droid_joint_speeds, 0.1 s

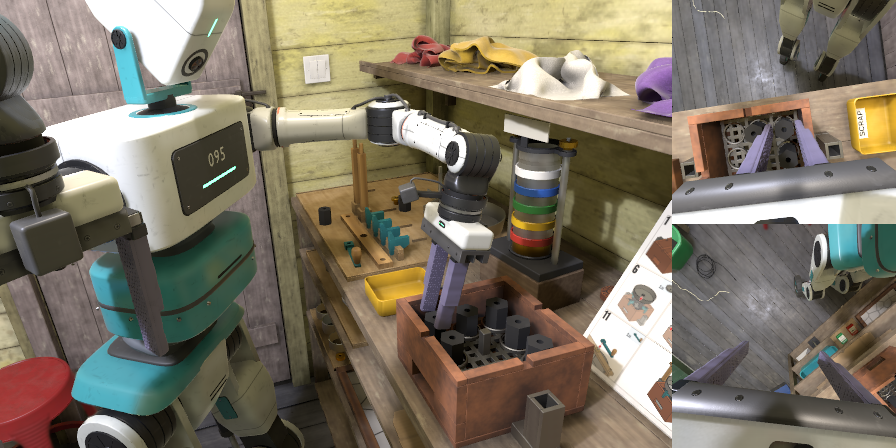R joints 43 112 -10 125 -55 107 -129, 240 -400 1137, 0 0 -100, 34 94 0, 128. L joints 90 16 -89 75 102 -91 92, 480 35 953, -18 -11 -98, -54 84 0, 42. Torso joints 376. Base. Camera 557 -632 1403, -30 87 -40, 95 30 -7

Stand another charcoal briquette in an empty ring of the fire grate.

[0.00, 0.00, 0.01, 0.00, 0.00, 0.00, 0.00, 0.00, 0.15, 0.01, 0.11, 0.02, 0.11, -0.19, 0.06, 0.59, 0.000, 0.000, 0.000, 0.00]
